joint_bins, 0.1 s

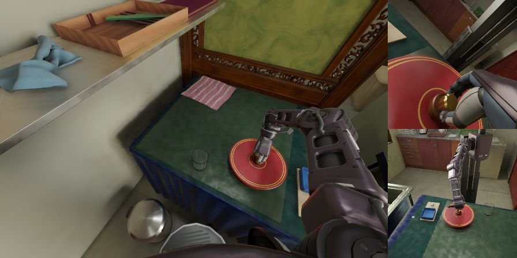R joints 76 44 -134 47 -40 81 18, 404 -369 98, 0 0 -100, -84 54 0, 26, tips 12 20 104, 20 58 105, 5 58 105, -8 36 47, -18 35 43. Torso joints 823. Base. Camera 127 -13 724, 61 -9 -78, -15 -99 0

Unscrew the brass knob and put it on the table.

127 127 129 125 129 130 127 32 128 129 127 128 127 127 128 127 127 128 128 128 128 128 128 128 128 128 128
